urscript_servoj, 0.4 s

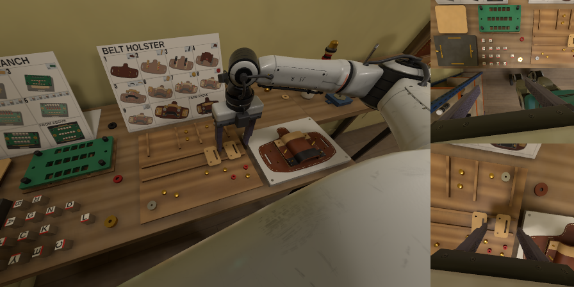R joints 76 53 -79 114 -97 93 68, 414 -228 47, 0 0 -100, -14 -99 0, 84. L joints 142 68 -100 117 127 -114 56, 300 309 314, 0 0 -100, 0 -100 0, 128. Torso joints 368. Base. Head -25 52. Camera 138 -32 472, 56 -26 -79, -43 -90 0
servoj([1.3352, 0.9282, -1.3815, 1.9917, -1.6998, 1.6272, 1.1871]) # right
rq_move(87) # right
servoj([2.4856, 1.1896, -1.7495, 2.0464, 2.2101, -1.9947, 0.9696]) # left
rq_move(0) # left
set_torso([0.368])
set_base([0.000, 0.000, 0.0000])
set_head([-0.4427, 0.9055])

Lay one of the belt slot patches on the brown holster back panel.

servoj([1.2912, 0.9286, -1.4045, 1.9831, -1.7472, 1.5832, 1.1799]) # right
rq_move(135) # right
set_head([-0.4406, 0.9041])
